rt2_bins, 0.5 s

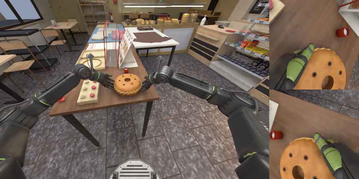R 574 -7 101, 31 91 -29, 46 -40 -79, 28, tips 56 104 74, 26 141 101, 5 154 102, -17 145 98, -40 121 88. L 583 108 105, 21 -94 -28, -50 -35 79, 28, tips 56 -104 74, 27 -140 101, 4 -154 102, -18 -145 97, -39 -121 88. Base. Camera 105 0 478, 71 0 -70, 0 -100 0

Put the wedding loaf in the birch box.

0 130 152 135 128 127 128 208 128 128 128 128 128 128 128 129 127 128 128 128 128 128 128 127 105 135 128 128 128 210 128 128 128 128 127 127 128 129 129 128 128 128 128 128 128 128 128 128
